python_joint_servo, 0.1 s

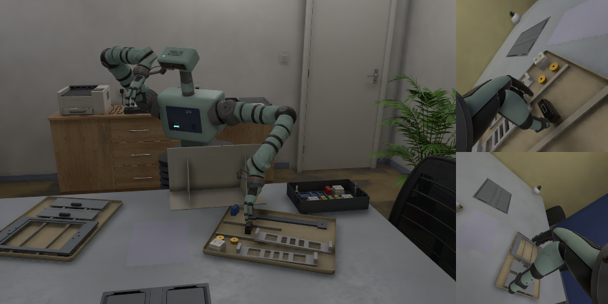R joints 148 47 -94 93 -106 95 -132, 487 4 448, 0 1 -100, 100 0 0, 81, tips 13 -10 103, 18 89 104, 3 90 105. L joints 55 95 -69 96 -120 34 -147, 525 493 67, 0 0 -100, -99 -13 0, 35, tips 13 -6 104, 13 -72 105, 6 -37 62. Torso joints 190. Base. Camera 1738 913 742, -88 -37 -31, -39 92 0
right.servo_j([2.576, 0.814, -1.643, 1.628, -1.856, 1.652, -2.306])
right.gripper.move(0.081)
right.move_thumb(0.013, -0.010, 0.103)
right.move_index(0.018, 0.089, 0.104)
right.move_middle(0.003, 0.090, 0.105)
left.servo_j([0.958, 1.650, -1.212, 1.667, -2.100, 0.594, -2.562])
left.gripper.move(0.035)
left.move_thumb(0.013, -0.006, 0.104)
left.move_index(0.013, -0.072, 0.105)
left.move_middle(0.006, -0.037, 0.062)
torso.move(0.190)
base.move(0.000, 0.000, 0.000)

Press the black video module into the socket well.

right.servo_j([2.578, 0.816, -1.643, 1.631, -1.856, 1.653, -2.305])
left.servo_j([0.922, 1.607, -1.217, 1.633, -2.152, 0.555, -2.510])
left.gripper.move(0.036)
